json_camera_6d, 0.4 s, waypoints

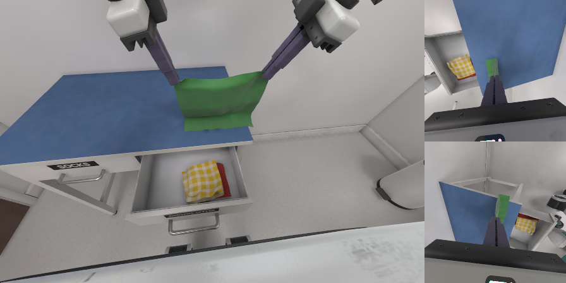R 148 -182 382, -35 35 87, 11 94 -33, 2. L -98 -160 365, 18 40 90, -12 -90 42, 2. Base. Head -7 52. Camera 1147, 0 -62 -78
{"right": {"position": [0.148, -0.182, 0.382], "rotation": [0.928, 0.017, 0.371, 0.115, 0.937, -0.329], "gripper": 0.002}, "left": {"position": [-0.098, -0.160, 0.365], "rotation": [-0.976, 0.182, 0.118, -0.117, -0.899, 0.422], "gripper": 0.002}, "base": [0.000, 0.000, 0.000], "head": [-0.121, 0.902]}

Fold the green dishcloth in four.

{"right": {"position": [0.148, -0.199, 0.346], "rotation": [0.925, 0.009, 0.379, 0.111, 0.949, -0.294], "gripper": 0.003}, "left": {"position": [-0.097, -0.177, 0.328], "rotation": [-0.976, 0.184, 0.117, -0.118, -0.898, 0.425], "gripper": 0.003}, "base": [0.000, 0.000, 0.000], "head": [-0.117, 0.901]}
